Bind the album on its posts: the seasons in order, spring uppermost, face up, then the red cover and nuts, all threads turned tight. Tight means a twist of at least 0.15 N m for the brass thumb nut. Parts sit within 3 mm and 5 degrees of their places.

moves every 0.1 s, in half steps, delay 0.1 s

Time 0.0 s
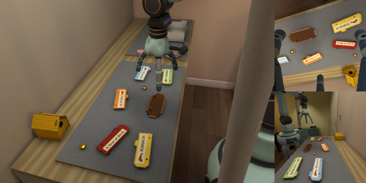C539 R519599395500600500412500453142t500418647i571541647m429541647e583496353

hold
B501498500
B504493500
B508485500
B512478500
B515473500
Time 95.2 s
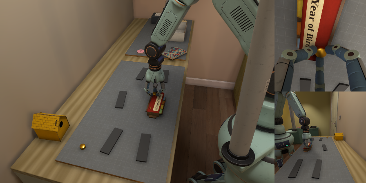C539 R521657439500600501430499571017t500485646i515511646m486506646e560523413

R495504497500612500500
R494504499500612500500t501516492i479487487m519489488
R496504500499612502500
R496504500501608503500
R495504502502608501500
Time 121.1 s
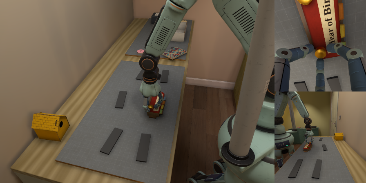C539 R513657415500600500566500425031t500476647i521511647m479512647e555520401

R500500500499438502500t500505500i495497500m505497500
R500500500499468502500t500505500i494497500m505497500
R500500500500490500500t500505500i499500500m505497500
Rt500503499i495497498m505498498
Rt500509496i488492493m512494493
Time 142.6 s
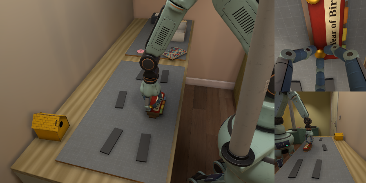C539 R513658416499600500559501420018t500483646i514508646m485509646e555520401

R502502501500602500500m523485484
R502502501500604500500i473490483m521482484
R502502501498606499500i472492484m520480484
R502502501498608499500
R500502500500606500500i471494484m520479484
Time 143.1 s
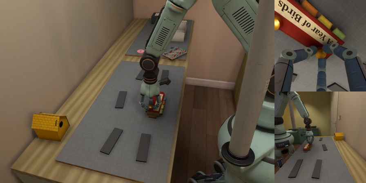C539 R513658416500600500466500406016t500485645i516504645m488512646e555520402

R500502500500606500500
R500502500499606502500i470495483m520478483
R500502500499606502500
R499502502499606502500
R499502502500606500500
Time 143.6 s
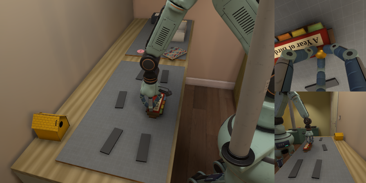C539 R514658415500600500403500477016t500485645i515507645m486510646e555520401

R499502502500606500500i471494483m521478482
R499502502499606502500t501518490i470496483m519475482
R501502503499608502500t501518490i469498483m516471482
R501502503500610500500t501518490m514468482
R501502503500608500500
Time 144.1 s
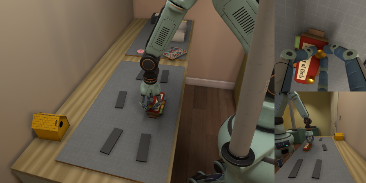C539 R513658415499600500420499560017t500484646i514508646m491514645e555520401

R503502504500606500500
R504504502500606500500
R504504502500606500500t501520489i477489484m518475482
R504502502500604500500t501520489i479488485m519476482
R504502500502604501500
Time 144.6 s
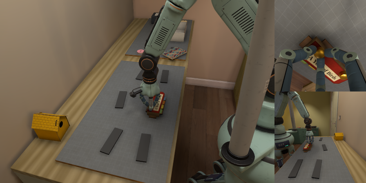C539 R513658416500600500516500599017t500483646i509512645m486509646e555521402

R503502499502584501500t501521489i479488485
R503502499500562500500
R503502499500532500500t501521489i480487485m518476482
hold
hold
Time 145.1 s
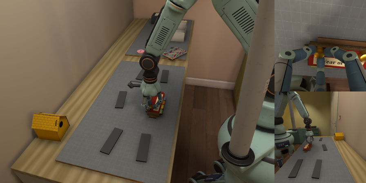C539 R513658416499600500567501575017t500482646i510510645m486509646e555520402

Rt500517492i484491490m517483487
Rt500506498i494497497m505493497
Rt500499500i501501500m499500500
Rt500497500i502502500m497501500
R501504498t500495500i504502500m495502500
Rt500494500i508503500m493502500
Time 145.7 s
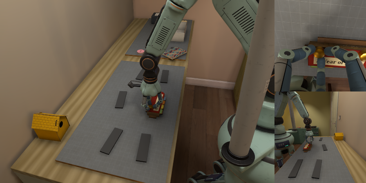C539 R513658416499600500567501574021t500480646i512512646m485511646e555520402

Rt500493501i510502501m492502501
Rt500493501i510501501m492502501
Rt500494501i508500501m493502501
Rt500495501i506500501m494501501
Rt500502499i498498499m503498499
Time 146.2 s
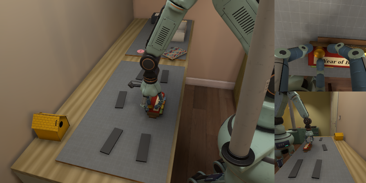C539 R514658416499600500567500574036t500473646i522513646m478513646e555520402

Rt500512496i486492494m514492494
R500502500500500500500t500514496i484492494m516492494
R500502500t500508498i493497498m506497498
Rt500501500i500501501m500501501
Rt500493502i506505503m494505503
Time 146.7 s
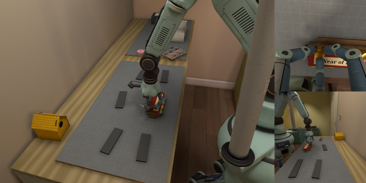C539 R514658416499600500568500574020t500480644i515508643m484508643e555521402

R500490500
R500476500t500497502i504503502m496502502
R500456500t500498501i503502501m497502501
R500436500t500492501i509505501m492505501
R500424500t500485500i515508501m486508501
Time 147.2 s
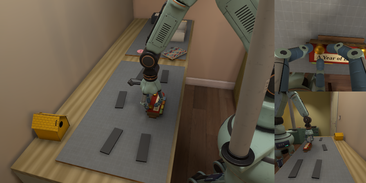C539 R514651416499600500567500574034t500474647i521512646m479512646e560515399

R500424500t500484500i515508500m485508500
R499432502i510506500
R500450500
R498472499t500499500
hold
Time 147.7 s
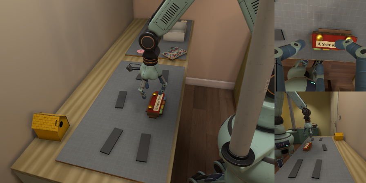C539 R514634416499600500567500574069t500457647i537521647m463521646e570508395

hold
R500500500
hold
hold
hold
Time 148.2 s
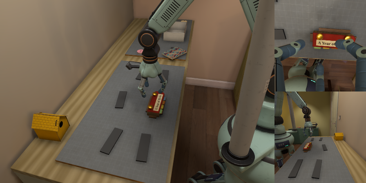C539 R514633416499600500567500574070t500457647i537521647m463521646e570508395

hold
hold
hold
hold
hold
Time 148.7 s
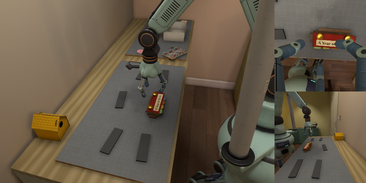C539 R514633416499600500567500574070t500457647i537521647m463521646e570508395

done
